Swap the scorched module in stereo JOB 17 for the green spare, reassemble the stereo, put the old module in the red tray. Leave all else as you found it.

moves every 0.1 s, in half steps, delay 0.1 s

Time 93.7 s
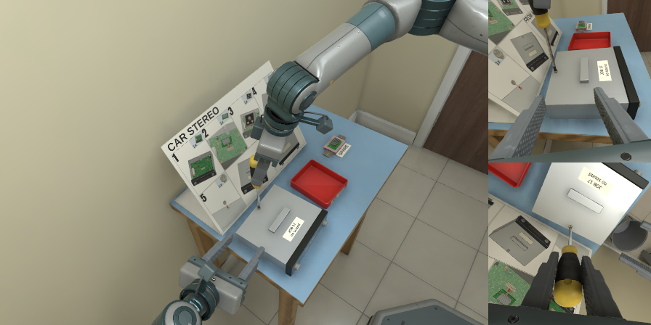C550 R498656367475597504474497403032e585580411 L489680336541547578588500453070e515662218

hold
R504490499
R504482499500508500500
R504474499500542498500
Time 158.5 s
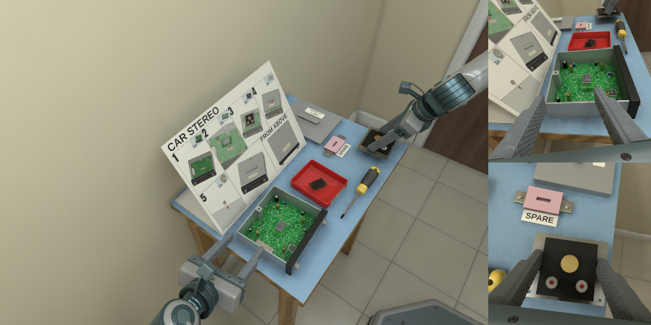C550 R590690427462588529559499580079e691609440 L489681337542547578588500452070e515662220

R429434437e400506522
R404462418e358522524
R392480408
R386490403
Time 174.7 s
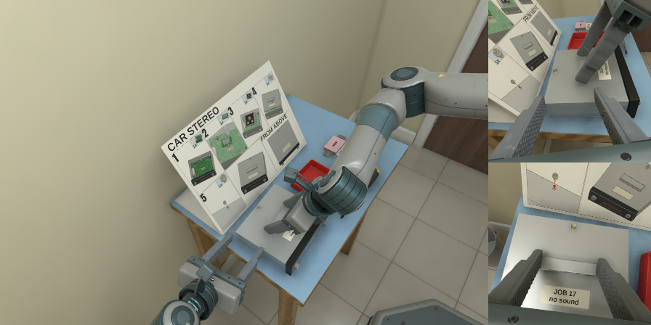C550 R509690358458585531559500580094e588631405 L489681337542547578588500452070e515662220

hold
R511480505498494498500
R524450511493482495500
R542436525486464490500
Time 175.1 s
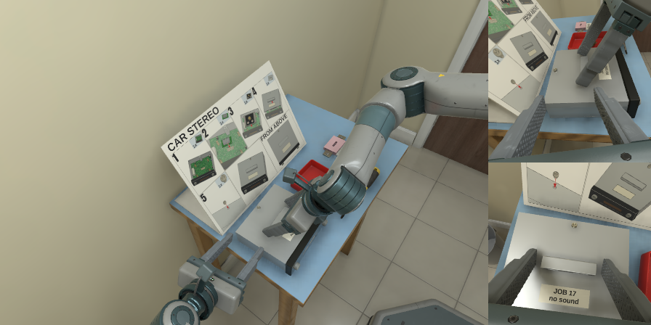C550 R509688359458586529557500582094e589629407 L489681337542547578588500452070e515662220

R566444537478442485500e596442608
R585468547470426486500
R598486549464416491500
R604498548464414499493
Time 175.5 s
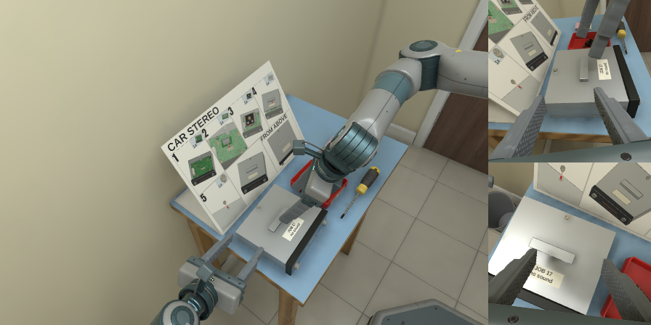C550 R522682366460592498520511597094e606622425 L489681337542547578588500452070e515662220

R603500544463414509500
R603502542464420519485
R600500541466428529500
R598500539469436537492
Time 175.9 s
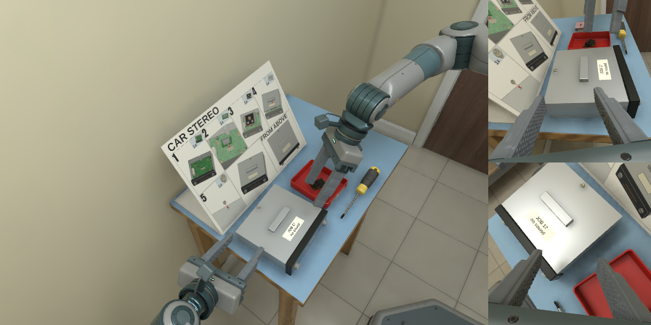C550 R536682372461586467481527594079e636622438 L489681337542547578588500452070e515662220

R596498537472444544500
R592498538475452550496
R588498538479458555500
R586498537482466557500
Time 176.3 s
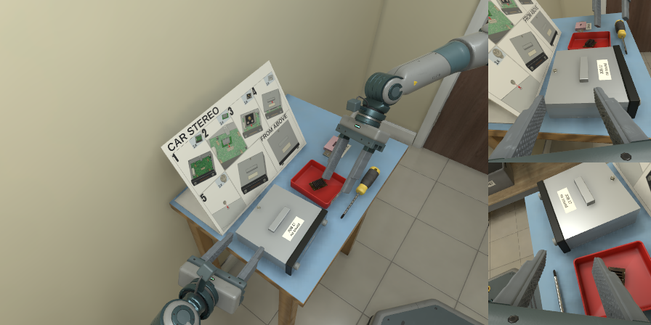C550 R551682378455569443448532580067e663625440 L489681337542547578588500452070e515662220

R584500537484470561500
R584502537486476562500
R582510537487478564500
R580520537488484562497
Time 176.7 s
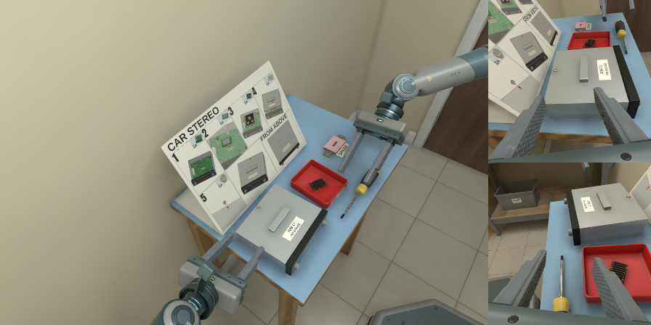C550 R564683385445547431429518568067e683631436 L489681337542547578588500452070e515662220

R567534533491488556500
R552542525494492545500
R532534514
R517520504498498514500
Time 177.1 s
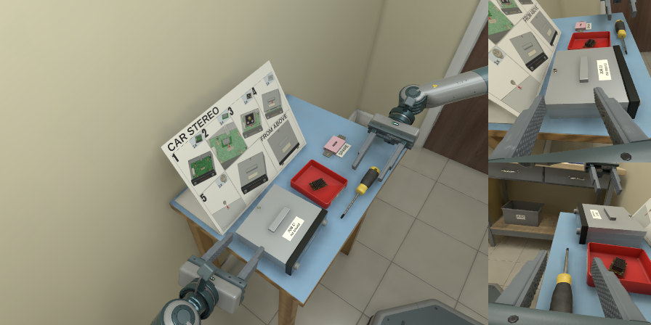C550 R573689389440529426423502564064e693639430 L489681337542547578588500453070e515662220

hold
hold
hold
hold
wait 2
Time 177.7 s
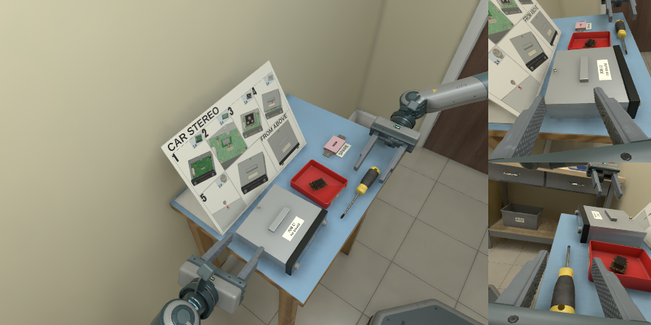C550 R574690390439527425423501563064e693640429 L489681337542547578588500452070e515662220

hold
hold
R500498498
R499498496
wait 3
R502524500
R504548501502502500500
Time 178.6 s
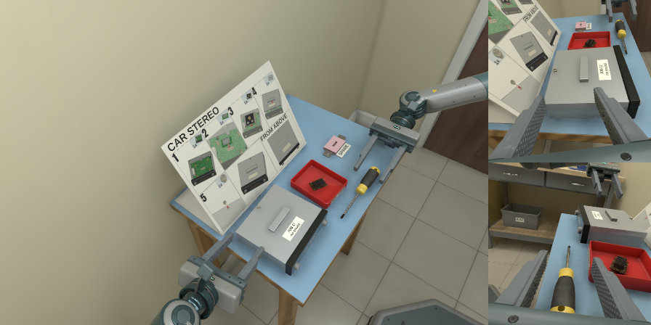C550 R574690389439527425423501563064e693640429 L489681337542547578588500452070e515662220

R506562501
R506556501
R504538499
hold
